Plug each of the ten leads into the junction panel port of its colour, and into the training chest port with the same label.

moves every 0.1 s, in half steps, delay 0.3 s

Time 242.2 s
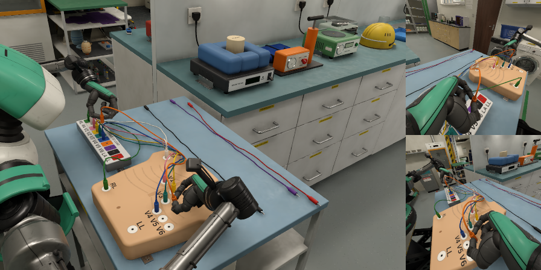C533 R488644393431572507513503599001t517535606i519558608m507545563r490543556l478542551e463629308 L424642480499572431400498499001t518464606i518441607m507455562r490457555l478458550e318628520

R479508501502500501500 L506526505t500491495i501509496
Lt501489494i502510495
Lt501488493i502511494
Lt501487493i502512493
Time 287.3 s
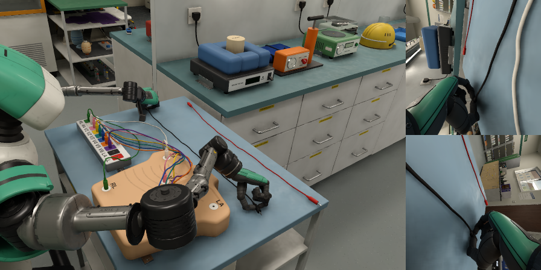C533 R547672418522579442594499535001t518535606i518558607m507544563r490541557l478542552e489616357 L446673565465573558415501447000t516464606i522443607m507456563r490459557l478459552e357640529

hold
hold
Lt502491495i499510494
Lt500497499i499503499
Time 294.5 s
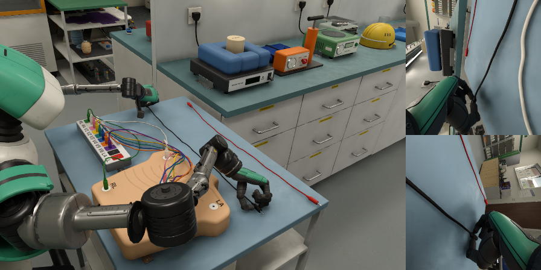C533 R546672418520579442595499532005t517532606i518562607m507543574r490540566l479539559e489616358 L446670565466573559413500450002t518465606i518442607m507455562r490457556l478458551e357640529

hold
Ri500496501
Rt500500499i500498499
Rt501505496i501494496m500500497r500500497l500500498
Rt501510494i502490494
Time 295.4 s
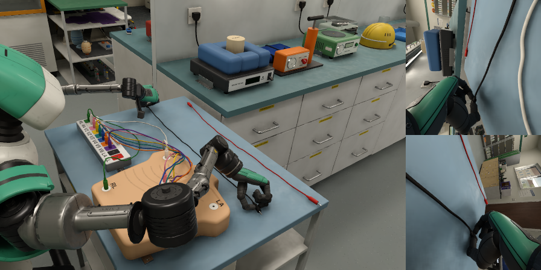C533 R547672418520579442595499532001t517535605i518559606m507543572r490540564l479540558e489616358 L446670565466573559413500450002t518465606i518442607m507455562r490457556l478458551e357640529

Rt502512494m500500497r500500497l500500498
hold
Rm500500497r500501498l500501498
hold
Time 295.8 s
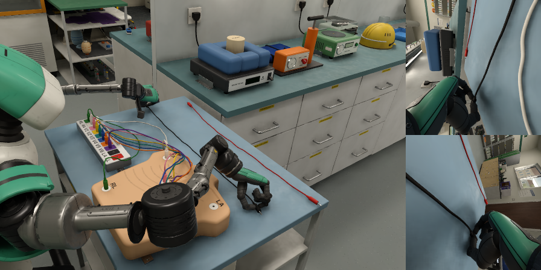C533 R547672418520579442595499532000t517536605i518559607m507544568r490540561l479540555e489616358 L446670565466573559413500450002t518465606i518442607m507455562r490457556l478458551e357640529

R498504499499500502500 L501496498
R495488502504496506500m500501498r499501498l500501499 L500482496494502499500
R492472503507492512500 L502466492486504497500
R489458504511490514500t501510495i502490495m500501499r500501499l500501499 L501456489482504496500
R489454504511488514500t500506497i501493497r500502499 L500456487482504496500
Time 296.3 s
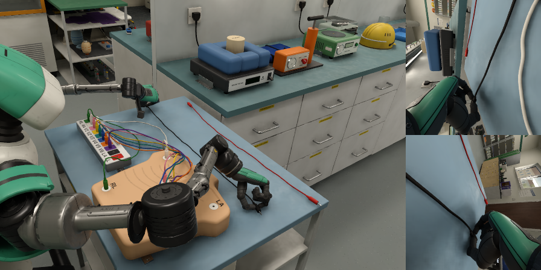C533 R546672419519580443594501533000t518536606i518559607m507544564r490541557l479541552e489615358 L446668565467574558413499451002t518465606i518442607m507455562r490457556l478458551e357639529

R489454504513488515500t500504498i501495498 L500458478480506495500
R488458503515488516500i501495497 L500460469478506494500
R485458499515486519500 L497464456477506493500
R483456498516484521500t500506498i501494497 L496466445474506494500
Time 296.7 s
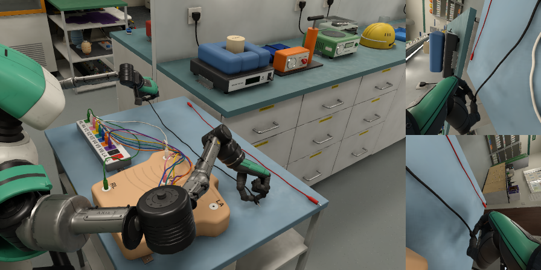C533 R544663420514586451591508541001t518536606i518558608m507545563r490543556l478542551e487613352 L447660561471583548411496454002t518465606i518442607m507455562r490457556l478458551e356636529

R481456498516484521500e490490471 L496468436472508493500e500498500
R479458497518484522500 L494470430472508493500t500493497i501506497e493488501
R479458497520484523500 L493470428470508492500t500492496i502508496
R480458495520482523500 L494470426470508494500t500491495i502509495
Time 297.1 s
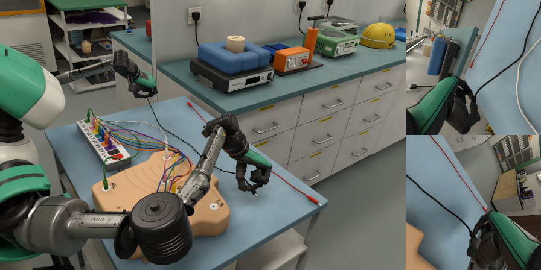C533 R541655420507592462585515551001t517536606i518558608m507545563r490543556l478542551e486613347 L447653551477591535409493459002t518465606i518442607m507455562r490457556l478458551e356635529

R482460496518482522500 L495472427470508494500t501489494i502510494
R483464494517482524500 L495474427470508492500t501488494i501511494
R484468492517482524500 L493474428470508492500i502512493
R485472490518484522500 L493476428470508494500t502488493
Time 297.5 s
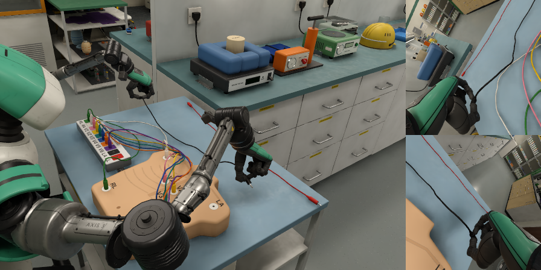C533 R535645420494597477573520565001t517536606i518558608m507545563r490543556l478542551e484612341 L446646532485598514406490468001t517465606i519442608m507455562r490457556l478458551e355633529

R485478486518484522500 L494478426470508494500t502487493i502513492
R486482482519484525500 L492482425470508492500
R490488480519482525500 L489484426470508492500e489500499
R493492479518482522500 L489484426470508494500
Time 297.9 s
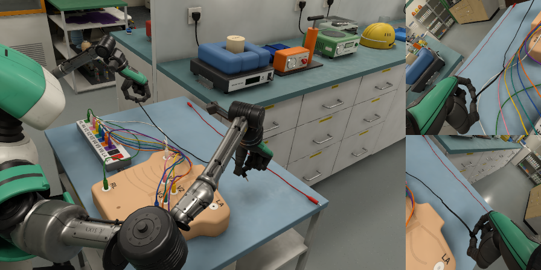C533 R532640419482597486562522575001t517536606i518558608m507545563r490543556l478542551e484613339 L445642518490599495404489475000t516464605i524443608m507455562r490457556l478458551e354633529

R493500477518484522500 L489488426470508494500
R493506472518484522500 L489490426470508492500
R494508471517482524500 L487490425470508492500
R496508471519482525500 L487492425470508492500
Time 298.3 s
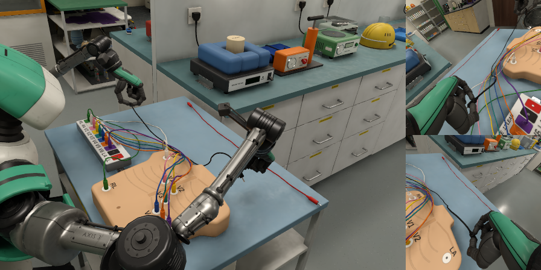C533 R529638414464593497546520587001t517536607i518558608m507545563r490543556l478542551e483617336 L443638499495596472402490484001t516464606i518442608m507455562r490457556l478458551e352634529

R495508473520484523500 L486494424470508492500
R493510474518484522500 L482496427470508492500
R483514481516482521500e501510498 L469500436472508493500
R476518490516482521500 L459508447472508493500
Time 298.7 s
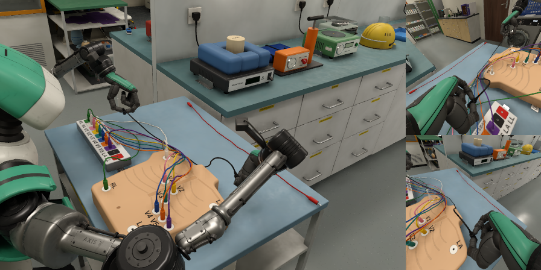C533 R527639409450586503532515593001t517536607i518558608m507545563r490543556l478542551e483619335 L441636484498589455401493490001t516464606i518442608m507455562r490457556l478458551e350636529

R468520498515486520500 L462532464474508494500e422498487
R464524500514488518500 L472558480478506496500
R466526501511490514500 L487570496482504496500
R467522504508492511500 L498568504487504496500
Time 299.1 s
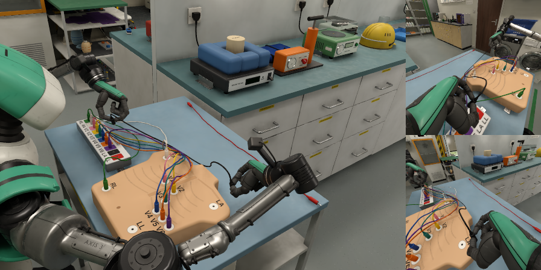C533 R523642406436577507518507598001t517536607i518558608m507545563r490543556l478542551e483623334 L434637470499578437400497497001t516464606i518442608m507455562r490457556l478458551e342639528

R467520504505494507500 L507560508492504498500t503488494i502512493
R470518503504496506500 L512548508494502499500t503487493i502513492
R481510502 L506528505i503513492
hold
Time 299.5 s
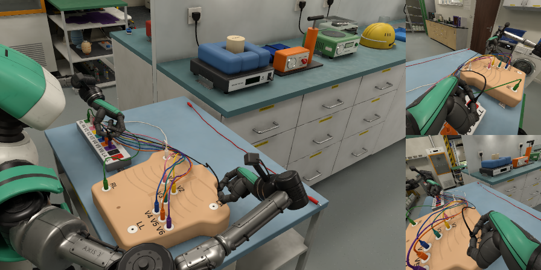C533 R514648406428569507511501599001t517536607i518558608m507545563r490543556l478542551e482627330 L432652468499569428400500501001t516464606i518442608m507455562r490457556l478458551e328638524

hold
R498498499 L498500499
hold
hold
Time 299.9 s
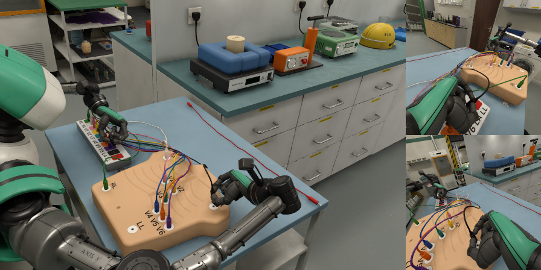C533 R512649406427568507510500600001t517536607i518558608m507545563r490543556l478542551e481628329 L433656469499568427400500501000t516463605i518443608m507455562r490457556l478458551e328640524

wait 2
L505472509502498501500
L510444520506496501500
L515428529508494502500t503491496i502509494
L519428534510492503500t502495498i501506496
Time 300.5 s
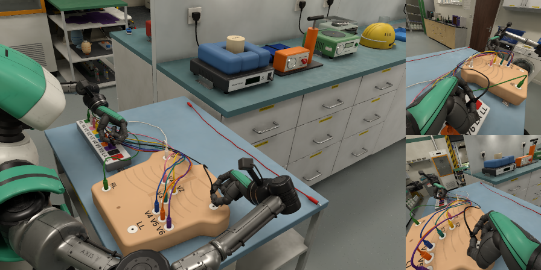C533 R512649406427568507510500600001t517536607i518558608m507545563r490543556l478542551e481628328 L433656469499568427400500501000t516463605i518443608m507455562r490457556l478458551e328640524

R500500500 L527436546515488505500
L535452561522486506500
L540470573523482507500t501493497i501507496e553486510
L543486576525480508500t502492496i502508495
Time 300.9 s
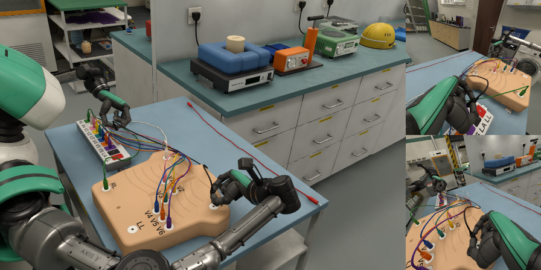C533 R511649406427568507510500600001t517536607i518558608m507545563r490543556l478542551e481628329 L436642475501572431400498497000t516464606i519443608m507455562r490457556l478458551e335640526

L542498578527480509500t502490496i502510495
L544506579529480509500t502489495i502511494
L546510580530480508500t502488494i502512493
L546514580530482508500t502487493i503513492
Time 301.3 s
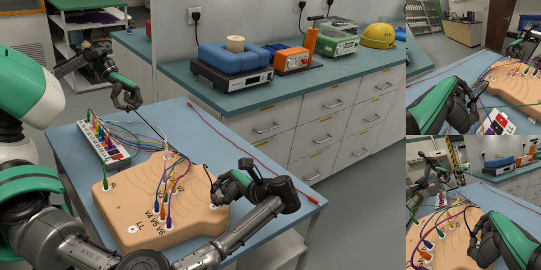C533 R512649406427568507510500600001t517536607i518558608m507545563r490543556l478542551e481628329 L445636491504583444401494484000t517464606i518443608m507455562r490457556l478458551e347638529

L543520576529482509500
L542526574529482509500
L540534568528482507500
L537542565526482506500
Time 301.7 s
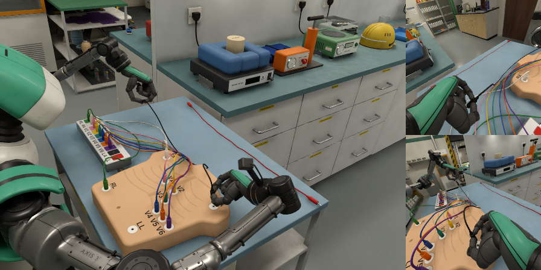C533 R512649406427568507510500600001t517536607i518558608m507545563r490543556l478542551e481628329 L454638509504593463405492469000t517464606i518443608m507455562r490457556l478458551e357636529

L534550559526482506500e519500498
L532558553524484505500e517502497
L528566547522486506500
L526568544520488505500
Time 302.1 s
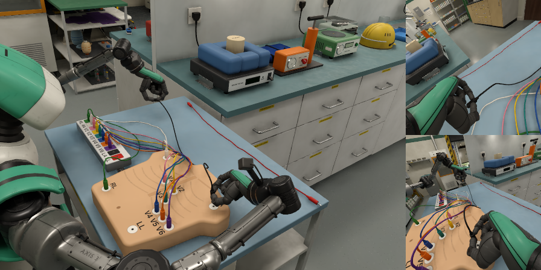C533 R512649406427568507510500600001t517536607i518558608m507545563r490543556l478542551e481628329 L463645525502598482411493455000t517464606i518443608m507455562r490457556l478458551e365635528

L521568539520488505500
L520562532516490503500
L513554520510494503500
L506544510506498501500
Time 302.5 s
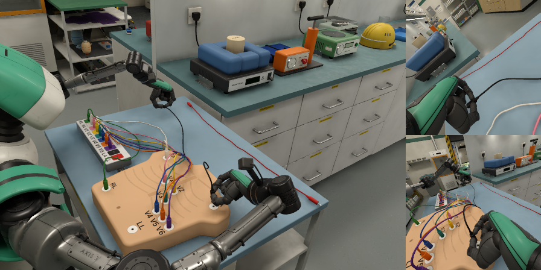C533 R512649406427568507510500600001t517536607i518558608m507545563r490543556l478542551e481628329 L469660537497600499417497444000t517464606i518443608m507455562r490457556l478458551e370638527

L503538504t501489494i502511493
L500532500t501493496i502507496
L500518500t501498499i501503499
Lt500501500i500499500
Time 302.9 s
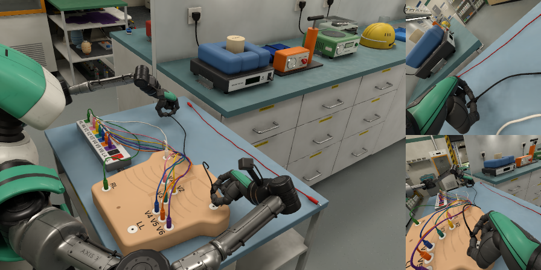C533 R512649406427568507510500600001t517536607i518558608m507545563r490543556l478542551e481628329 L471670541495600506420500440000t517464606i518443608m507455562r490457556l478458551e371641527

Lt500501500
Lt500502500i499498500
Lt500502500i499498500
Lt500503500i500498499
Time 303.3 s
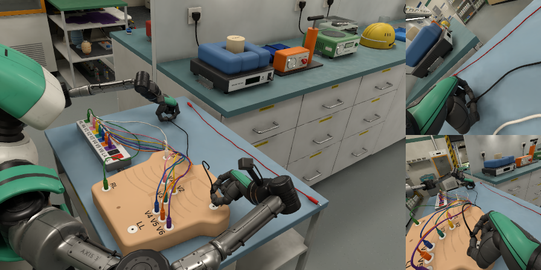C533 R512649406427568507510500600001t517536607i518558608m507545563r490543556l478542551e481628329 L472674541495600506420500440001t517465606i519442609m507455562r490457556l478458551e370642526

Lt501501500i500497499m500501502r500501502l500501501
Lm500502507r500502504l500502504
Li500499500m500501508r500501503l500501503
Lm499501507r500501506l501501505
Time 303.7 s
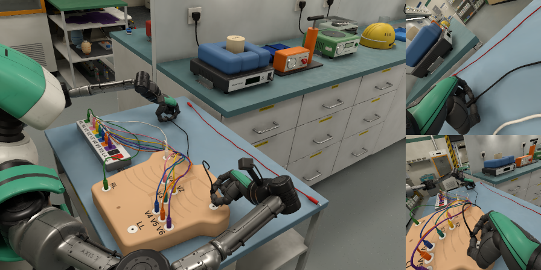C533 R512649406427568507510500600001t517536607i518558608m507545563r490543556l478542551e481628329 L472674541495600506420500440006t517468606i518439608m507455562r490457556l478458551e370642526

Lm499500505
Lr500501504l500500503
Lr500500502l500500502
R500500500 L498496499502500501500i500501500r500500502
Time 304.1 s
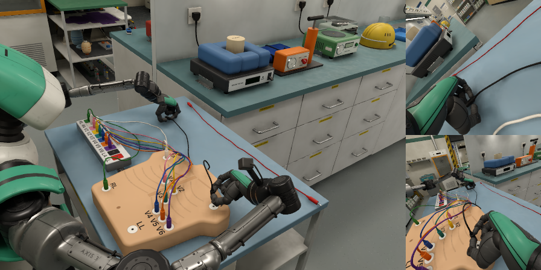C533 R512649406427568507510500600001t517536607i518558608m507545563r490543556l478542551e481628329 L472674541495600506420500440005t517468606i518437608m507457571r490459560l478460555e370642527

R500508500 L498482499508500506500m500500501
R501514498501500503500 L501466498514500511500r500500501l501500501
R501514498 L501468498520500514500
R501510498 L501480498522502515500e524478496
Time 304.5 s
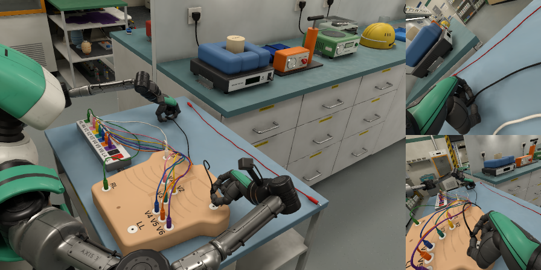C533 R512649407427568507510500600001t517536607i518558608m507545563r490543556l478542551e481628329 L471674542495600508420500440005t517468606i518438608m506457573r490460565l478461558e371642526

R500506500 L500486500523502516500
R500502500 L500488500523502516500
R500502500 L498490499523502516500
R500502500 L498492499523500516500
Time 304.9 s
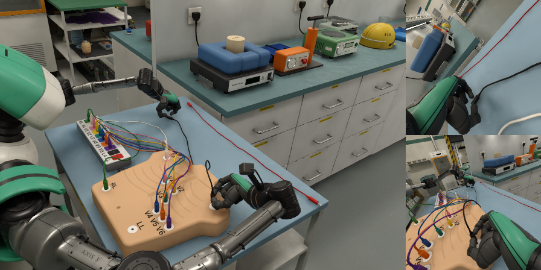C533 R512652406426567507510500600001t517536607i518558608m507545563r490543556l478542551e481629329 L471668542484596522419500441005t517468606i518438608m506457574r490460566l479461559e376637526

R502502501 L500494500523500518500
R504502500 L500492500523502518500
R505502498 L500492500523502516500
R504502500 L500494500522502515500
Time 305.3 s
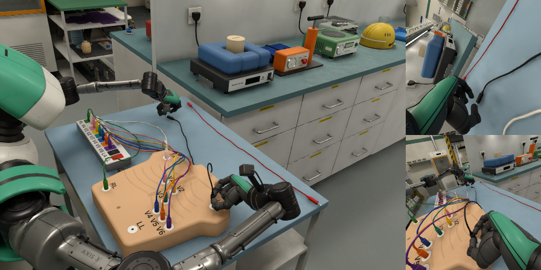C533 R512653406426567507510500600001t517536607i518558608m507545563r490543556l478542551e481629329 L471666542475590537418501442005t517468606i518438608m506457574r490460566l479461559e380636524

L499494502518500513500
L500496500515500510500
Ri501493496
Rt501507496i502491495
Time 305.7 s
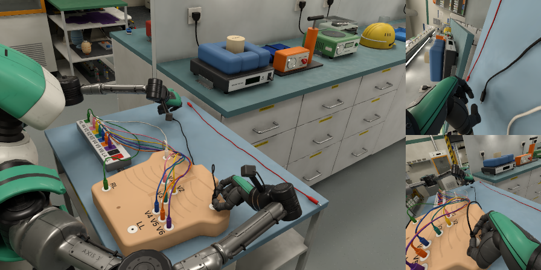C533 R513653406426567507510500600001t517536607i518558608m507545563r490543556l478542551e481629330 L470664543465579551418500443005t517468606i518438608m506457574r490460566l479461559e384634523

Rt501509495i502490494
Rt501507496i502492495
Rt500506497i501493496
Rt500508496i502491495
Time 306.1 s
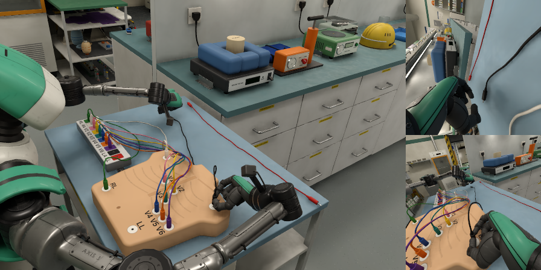C533 R513653406426567507510500600001t518536607i518558608m507545563r490543556l478542551e481629330 L470663543461573556418500443005t517468606i518438608m506457574r490460566l479461559e386634522

R501500498
R501502498
hold
Rt500509495
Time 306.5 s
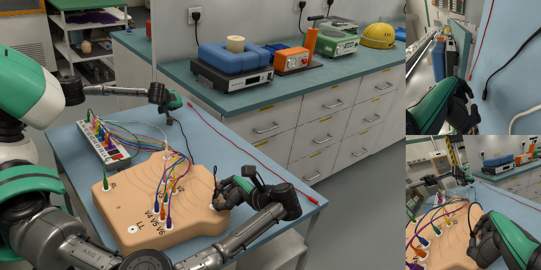C533 R513653406426567507510500600001t518535607i519558607m507545563r490543556l478542551e481629330 L470663543462573556418500443005t517468606i518438608m506457574r490460566l479461559e386634522

R498502499t500511494i501489493
Rt501513493i502487492
R500504500t502515492i503486491
Rt502517490i504484490
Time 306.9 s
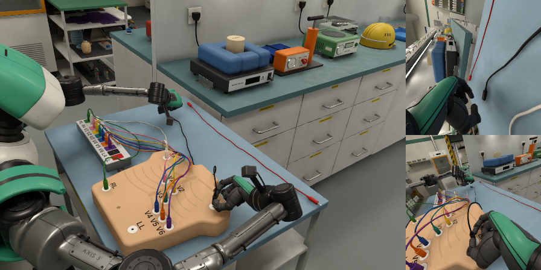C533 R513654406426567507510500600001t518535606i520558608m507545563r490543556l478542551e481629330 L470663543462573556418500443005t517468606i518438608m506457574r490460566l479461559e386634522

R500506500t502519488i504483488
R498506499
R498506499
hold
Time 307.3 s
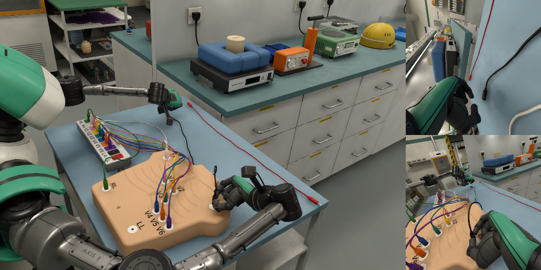C533 R513654406426567508510500600001t518535607i518558607m507545563r490543556l478542551e481629330 L470663544462573556418500443005t517468606i518438608m506457574r490460566l479461559e386634522

R498506499
hold
R501504498
hold
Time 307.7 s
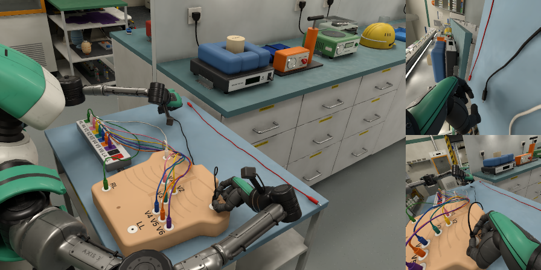C533 R513655406426567508510500600001t518535607i518558607m507545563r490543556l478542551e481629329 L470663544462573556418500443005t517468606i518438608m506457574r490460566l479461559e386634522

hold
hold
R500500500
hold
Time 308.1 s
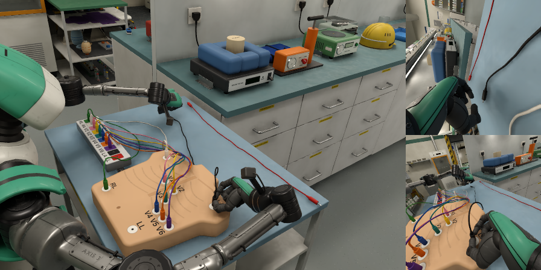C533 R513655406426567508510500600001t518535607i519558607m507545563r490543556l478542551e481629330 L470663544462573556418500443005t517468606i518438608m506457574r490460566l479461559e386634522

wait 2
Rt501517490i503485491
Rt500507497i501493497
Rt500499500i499500500
Ri500501500
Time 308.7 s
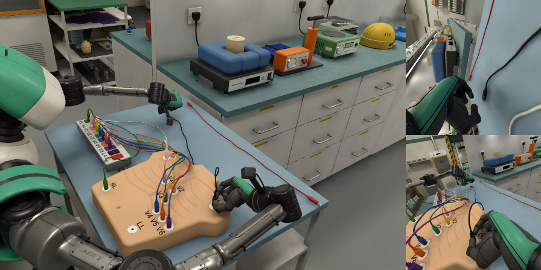C533 R513655406426567507510500600001t518535607i518558607m507545563r490543556l478542551e481629330 L470663543462573556418500443005t517468606i518438608m506457574r490460566l479461559e386634522

Rt500498500i500502500
hold
R500498500
R508478497499500493500m500499503r500499502l500499501
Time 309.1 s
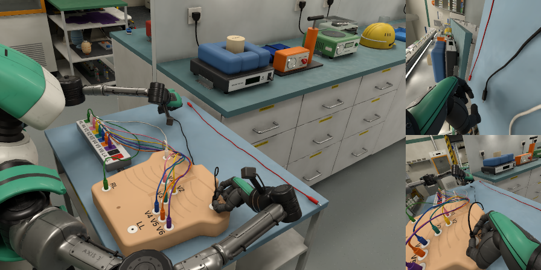C533 R513655406426567507510500600004t518534607i518559607m507545563r490543556l478542551e481629330 L470663543462573556418500443005t517468606i518438608m506457574r490460566l479461559e386634522

R517458497499500484500i500501500m500499507r500497503l500500503
R512462497498500486500m500498507r500498506l500499504
R505484498m499500506r500499504l501497504
Rm499500505l501498505
R500500500t500502499i500499500r500500505l501499504
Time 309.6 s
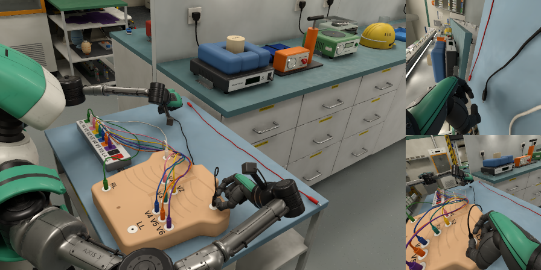C533 R516650406431572507510500600004t518533607i518560607m507544568r490541558l478541553e482627330 L470663543462573556418500443005t517468606i518438608m506457574r490460566l479461559e386634522

hold
Rt500507496i501494497m500500499r500500501l500501500
Rt499503500i500497500m500501501r500500501l500500501
Rt500503499i500496499m500501500r500501500l501500500
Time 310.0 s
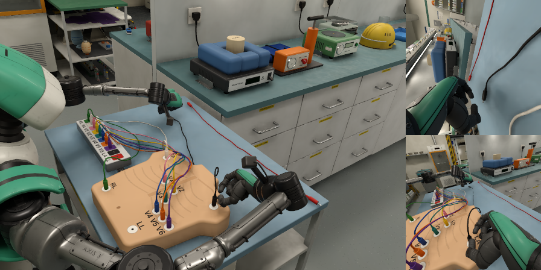C533 R516649406432573507510500600004t518533607i518561608m506543573r490540563l479539558e482627331 L470663543462573556418500443005t517468606i518438608m506457574r490460566l479461559e386634522

Rt500496502i500501502m500500501r500500501l500500501
Rt500499500i500499500
Rt501507497i502492496m500500498r500500498l500500498
Rt500499500i499500500m500500501r499500500l501500500
